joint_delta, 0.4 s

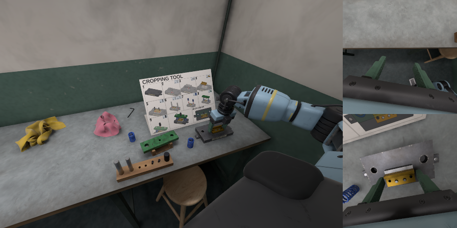R joints 68 75 -51 96 -104 81 31, 464 -509 54, 8 -2 -100, -23 -97 0, 78. L joints 60 74 -35 127 -109 73 20, 461 330 146, 42 -20 -89, -44 -90 0, 68. Torso joints 426. Base. Head -32 39. Camera 176 -45 546, 66 -41 -63, -53 -85 0

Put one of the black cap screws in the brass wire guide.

R506494500493499512497506 B500500500
